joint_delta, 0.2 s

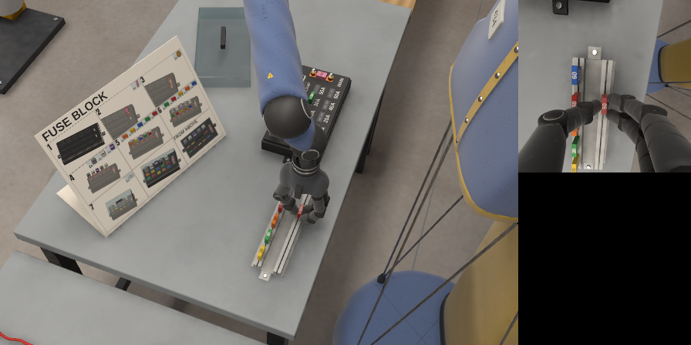R joints 75 20 -117 122 -70 -29 24, 438 -20 42, 0 0 -100, -97 25 0, 7, tips 0 -17 177, 15 14 179, -15 13 178. Torso joints 942. Base. Camera 462 737 1251, 6 -58 -81, -99 -10 0

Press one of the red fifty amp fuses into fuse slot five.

R500500500500500500500508t500496500i500506500m500505500 B500500500
